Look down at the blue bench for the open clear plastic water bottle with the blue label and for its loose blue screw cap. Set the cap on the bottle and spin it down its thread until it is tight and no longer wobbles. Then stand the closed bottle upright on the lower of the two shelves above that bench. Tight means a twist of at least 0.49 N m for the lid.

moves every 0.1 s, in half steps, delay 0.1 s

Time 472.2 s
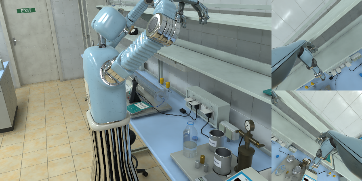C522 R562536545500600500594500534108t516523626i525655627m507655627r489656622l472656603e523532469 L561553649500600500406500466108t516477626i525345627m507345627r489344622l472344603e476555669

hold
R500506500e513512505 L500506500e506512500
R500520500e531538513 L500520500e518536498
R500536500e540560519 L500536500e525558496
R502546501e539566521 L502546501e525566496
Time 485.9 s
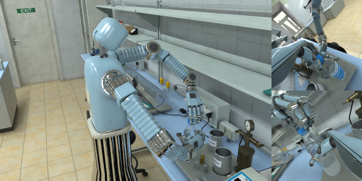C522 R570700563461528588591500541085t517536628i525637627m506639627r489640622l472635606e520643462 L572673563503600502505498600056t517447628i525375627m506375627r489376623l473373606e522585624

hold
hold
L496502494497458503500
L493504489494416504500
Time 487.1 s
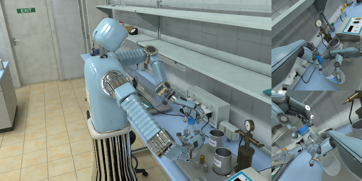C522 R570700563461528588591500541085t517536628i525637627m506639627r489640622l472636606e520643461 L572674561499600500400499499055t516447628i525375627m506375627r489375622l473372606e521596629

L502500501503402499500
L500500500503400499500e518544379
L496502494502400501500e509532369
L495498490502408501500t500494500i500506500m500506501r500506500l500506500e500522370
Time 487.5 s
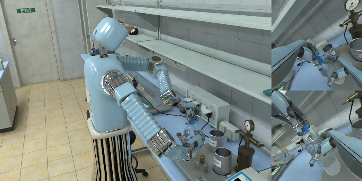C522 R570700563461528588591500541086t516536628i525637627m506639627r489640622l473636606e520642462 L572674561500600500428499430055t516447628i525375628m506375627r489375622l473372606e526605603

L494498492503442499500t500488499i500512500m500512500r500512500l500512500e495512420
Lt500489499i500512500m500512500r500512500l500512500
Lt500490500i500507500m500499500r500512500l500512500
Lt500495502i500500499m500500499r500503500l500503500
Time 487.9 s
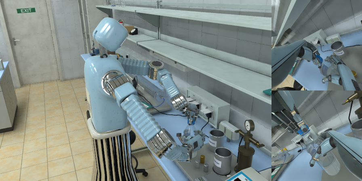C522 R569700563461528588591500541086t515536628i525637627m506639627r489640622l473636606e519643462 L572674561500600501448501414036t516436627i525385628m506383628r489389622l473386606e525606593

Lt500497499i499503499m500503499
Rt502513502 L499500496500500500500t501495498i499508499m500507499
Lt501494497i499509499
L498498499500506500500t501491498i499509499m500506499
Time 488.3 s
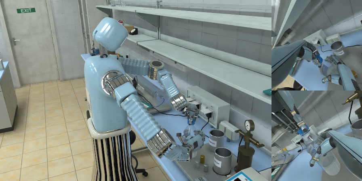C522 R570700563461528588591500541085t516537628i525637627m507639627r489640622l473636606e519643462 L572674560500600501448501414034t516434627i525386627m506383627r489389622l473387606e525606593

L497498501500534500500t501490499i499509499m500507499
L496500501499562502500t500489499i499510499
L495500502499576502500t500486497i499513498m500511498r500504500l500503500e504462584
L492500504497578501500l500504500
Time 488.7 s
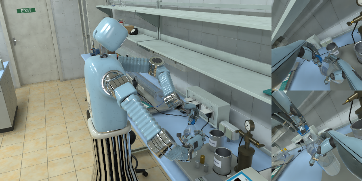C522 R570700563461528588591500541084t517538629i525637627m506639627r489640622l473636606e520643462 L572674560500600501419501441032t516433627i525386627m506383627r489390622l473387606e526601606

L493500502499578502500i499513498
L493500502499578502500e483456594
L494500504499578502500
L496500505499578502500e469460591
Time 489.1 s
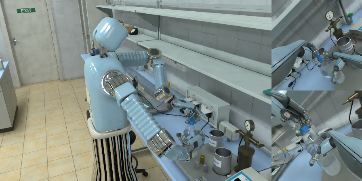C522 R570700563461528588591500541084t517537629i525637627m506639627r489640622l473636606e519643462 L571674561500600501400501497032t516433626i525386627m506383627r489392622l473390606e522592625

L496500505497578501500
L496500505497576501500
L498500506499562502500
L501500504499548502500
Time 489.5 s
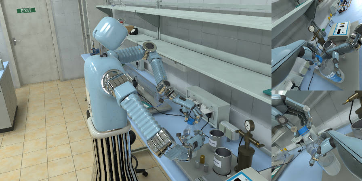C522 R569700563461528588591499541084t517537629i525637627m506639627r489640622l473636606e519642462 L570674562501600501413500550032t516433626i525387627m506383627r489392622l473390606e516586640

L501500503499544502500
L501500504499542502500
L501500504499542502500
L501500504499544502500
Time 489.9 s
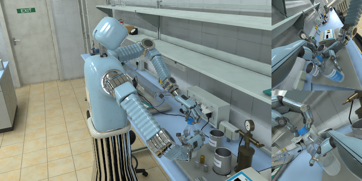C522 R569700563462528588592499540085t517537629i525637627m506639627r489640622l473636606e519643462 L570674562500600501434500575032t518433627i525386627m506383627r489393622l473390606e514582641

L501500503499544502500
L501500503499544502500
L501500503502544501500
L501500503502546501500e513510475
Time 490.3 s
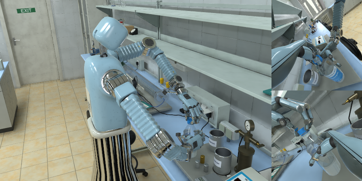C522 R570700563463528588592499539085t517537629i525637627m506639627r489640622l473636606e518643462 L570674563500600500461500592031t520432627i525387627m505383627r489393622l473390606e517580636

L501500503502546501500t495487497
L505500504501544503500r500503500
Rt498512501r500497500l500498501 L505500504499546502500
L503502503500544500500t493489497m501511498
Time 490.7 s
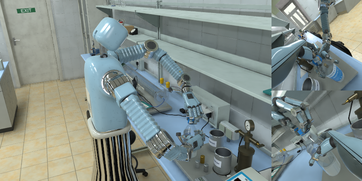C522 R570700563463529588592500539085t518537629i525637627m506639627r489640622l473636606e519643462 L571674563500600500493500600029t521431626i525388627m505383627r488395622l473390606e520586631

L499502502502528501500r501498500
hold
hold
Lt491489498
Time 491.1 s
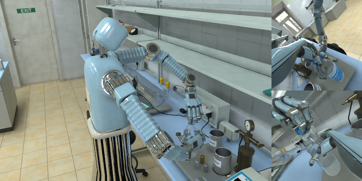C522 R570700563463529588592500539084t517537629i525637627m506639627r489639622l473635606e518644461 L571674563500600500503500600029t521431626i525388627m505383627r488395622l473390606e521588628

L499502502502508501500
L500502500502524501500
L504502501500538500500t491489497r500502499
L506502502500528500500
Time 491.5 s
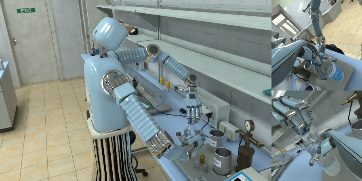C522 R570699563463529588592500539084t517538629i524638627m506640627r489639622l473635606e519643462 L571674563500600500517500598027t519430627i525391627m506383628r488391623l473390606e523592623

L501502503502512501500
hold
hold
Lt495493498i499505499m501508498
